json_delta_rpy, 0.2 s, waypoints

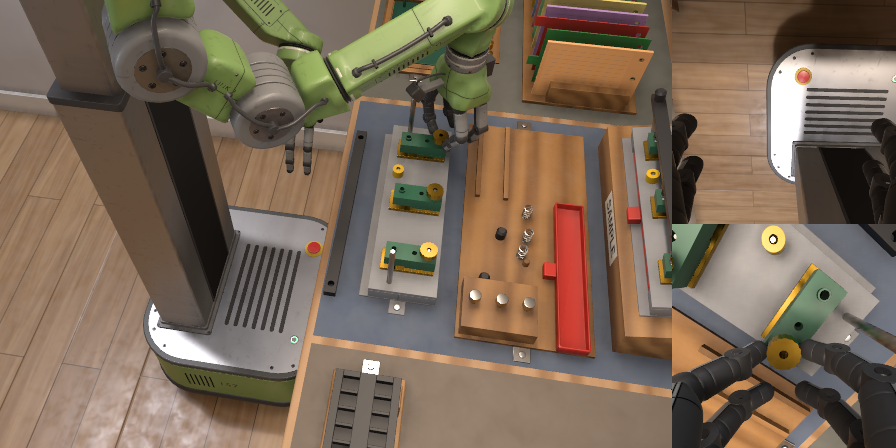R 413 -10 893, 0 0 -100, -61 79 0, 22, tips 18 -19 147, 18 20 147, -18 16 147, -18 -16 147. L 126 180 602, 0 0 -100, 0 -100 0, 126, tips 18 74 147, 18 -74 147, -18 -74 147, -18 74 147. Base. Camera 357 -750 1692, -10 55 -83, 99 17 -1

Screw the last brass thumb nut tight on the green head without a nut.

{"right": {"position": {"x": 2.0, "y": -6.3, "z": -0.4}, "rotation": {"roll": 0.0, "pitch": 0.0, "yaw": -23.5}, "grip": 0.03, "thumb": {"thumb_x": 0.0, "thumb_y": 20.0, "thumb_z": -9.0}, "index": {"index_x": 0.0, "index_y": -29.0, "index_z": -14.0}, "middle": {"middle_x": 0.0, "middle_y": -28.0, "middle_z": -14.0}, "ring": {"ring_x": 0.0, "ring_y": 27.0, "ring_z": -14.0}}, "left": {"position": {"x": 0.0, "y": 0.1, "z": -0.1}}, "base": {"forward": -0.2, "left": 0.1, "turn_left": 0.0}}
